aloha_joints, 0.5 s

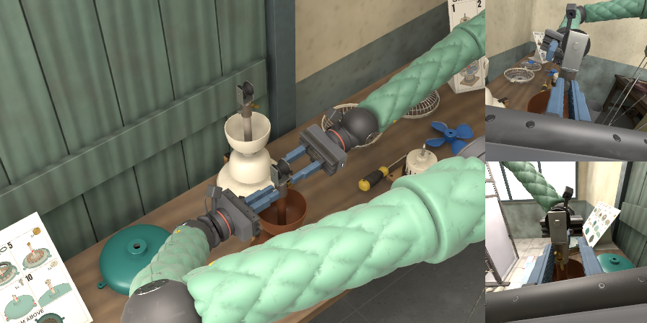R joints 74 13 -106 106 -123 -12 0, 523 367 323, -18 98 -4, 96 18 19, 36. L joints 5 92 -45 114 8 59 -134, 501 424 300, 18 -98 -2, -98 -18 0, 9. Torso joints 855. Camera -432 891 1440, 65 -28 -70, -45 -89 -6
[0.091, 1.605, -0.794, 1.996, 0.148, 1.022, -2.346, 0.08, 1.288, 0.218, -1.846, 1.841, -2.142, -0.206, -0.001, 0.33, 0.855]

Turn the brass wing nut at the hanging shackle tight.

[0.090, 1.603, -0.794, 1.995, 0.147, 1.024, -2.347, 0.00, 1.314, 0.184, -1.916, 1.747, -2.192, -0.306, 0.070, 0.32, 0.856]
